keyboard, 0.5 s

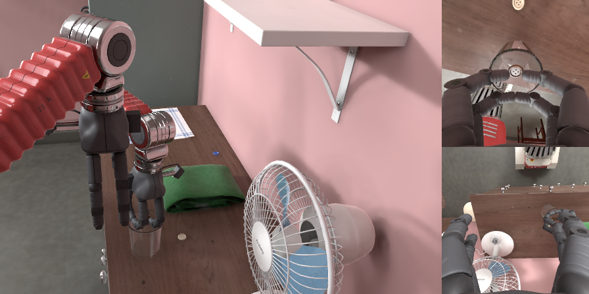R -147 396 513, 0 100 0, -29 0 96, 126, tips 18 -74 147, 18 74 147, -18 74 147, -18 -74 147. L -129 623 692, -10 99 -7, 53 0 -85, 15, tips 18 16 131, 18 -16 131, -18 -6 130, -18 6 130. Camera 716, 5 51 86, 100 -9 0

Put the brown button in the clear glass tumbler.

L> f1 z9 thumb 0 7 1 index 0 -9 1 middle 0 -13 1 ring 0 13 1
